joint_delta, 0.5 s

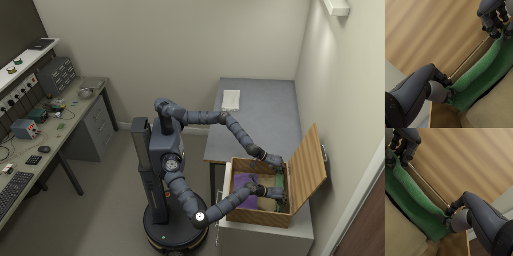R joints 72 62 -70 99 37 -47 44, 679 -338 142, 45 -8 -89, 89 10 44, 3, tips 18 33 124, 21 50 126, 9 51 127, -12 47 122, -28 48 109. L joints 92 -1 -96 64 36 -48 64, 713 -145 143, 45 -8 -89, -80 41 -44, 4, tips 18 -34 125, 21 -54 127, 2 -52 128, -13 -47 121, -28 -49 109. Torso joints 591. Base. Camera 288 -1248 1517, -5 74 -67, 100 1 -7

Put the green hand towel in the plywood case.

R479502500505474510520497t502539480i497476488m496487492r500499500l500500500 L483504497509474499517496t503457478i497528486m503516491r500500500l500500500 B500500500
